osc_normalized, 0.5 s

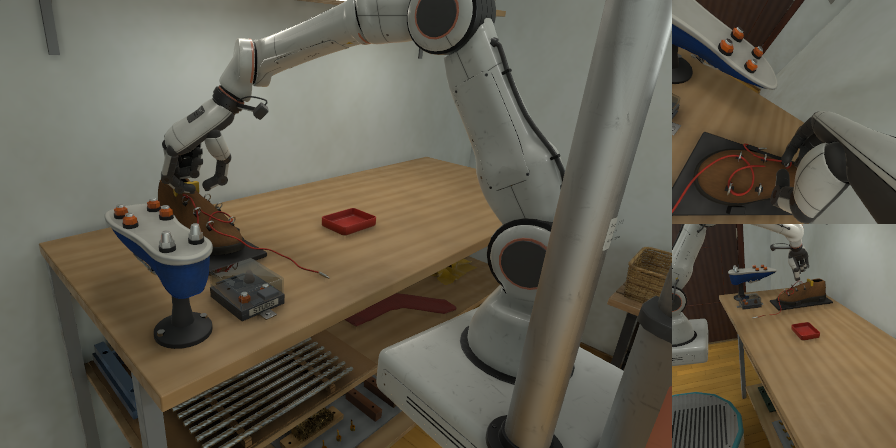R 673 284 130, 19 -12 -97, 22 97 -8, 3, tips 24 49 154, 25 84 157, 9 62 105, -14 57 93, -30 56 84. Base. Camera -253 597 445, 75 -55 -37, -58 -82 4

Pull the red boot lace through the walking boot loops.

[-0.102, 0.268, 0.022, 0.112, 0.214, -0.447, 0.96, 0.000, 0.000, 0.000, 0.000, 0.000, 0.000, 0.000, 0.000, 0.000, 0.000, 0.000, 0.000, 0.000, 0.000, 0.000, 0.000, 0.000, 0.000]
